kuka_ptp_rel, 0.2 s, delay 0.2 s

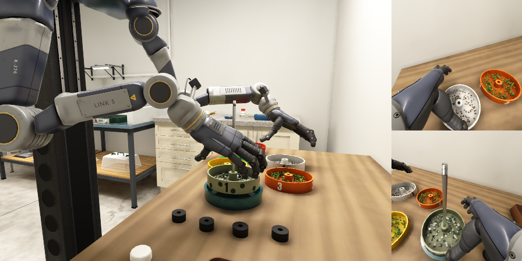R joints 58 9 -79 99 17 -56 31, 470 -31 96, 0 47 -88, 100 0 0, 96, tips 16 -33 111, 21 125 111, 4 119 113, -15 110 114, -29 91 105. L joints 31 32 -7 61 43 -69 -22, 586 299 81, 0 -47 -88, -100 0 0, 96, tips 15 36 106, 21 -130 107, 4 -131 108, -12 -131 104, -31 -125 83. Torso joints 723. Base. Camera 605 -563 268, -38 91 -16, 92 38 -1

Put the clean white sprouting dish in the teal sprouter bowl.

R: PTP_REL {A1 -1.38, A2 0.44, A3 0.38, A4 -0.29, A5 -0.45, A6 0.28, A7 1.21}
R: SET_ring({ring_x -0.1, ring_y 5.4, ring_z -4.4})
R: SET_little({little_x 0.1, little_y 1.2, little_z -1.3})
